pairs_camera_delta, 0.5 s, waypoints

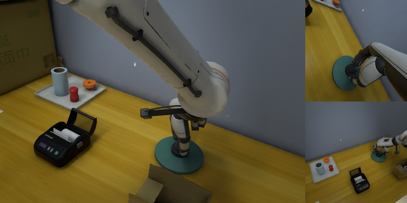R 86 120 677, 7 83 55, -5 -55 83, 43, tips 21 35 176, 34 101 178, 8 98 178, -14 61 83, -31 56 75. Camera 1262, 10 -84 -54

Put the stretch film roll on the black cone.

position x=+4 y=-93 z=-55 rotation rx=+0.0 ry=+0.1 rz=+0.6 grip=+35 thumb thumb_x=+0 thumb_y=-19 thumb_z=+0 index index_x=+0 index_y=+15 index_z=+0 middle middle_x=+1 middle_y=+18 middle_z=+0 ring ring_x=+0 ring_y=-3 ring_z=+10 little little_x=+1 little_y=+0 little_z=+6
